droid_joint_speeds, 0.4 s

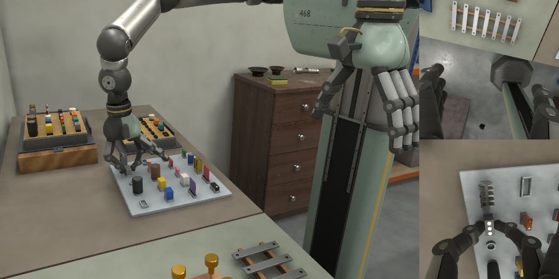R joints 85 26 -112 72 -67 6 -34, 581 -200 26, -7 1 -100, -99 14 7, 10, tips 0 -14 145, 23 102 130, 0 14 147, -23 102 130. L joints 141 59 -134 132 -77 19 -115, 399 313 272, 0 1 -100, 0 -100 -1, 126, tips 0 76 145, 23 -74 147, 0 -74 147, -23 -74 147. Torso joints 791. Base. Camera 860 598 433, -52 -77 -37, -84 55 3

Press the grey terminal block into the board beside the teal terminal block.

[0.05, 0.04, 0.03, 0.08, -0.05, 0.00, 0.03, 1.00, 0.000, 0.065, -0.043, 0.000, -0.019, 0.017, 0.000, -0.087, -0.076, 0.000, -0.018, 0.017, 0.00, 0.00, 0.00, 0.00, 0.00, 0.00, 0.00, 0.00, 0.000, 0.000, 0.000, 0.000, 0.000, 0.000, 0.000, 0.000, 0.000, 0.000, 0.000, 0.000, 0.000, 0.000, 0.000, 0.000]
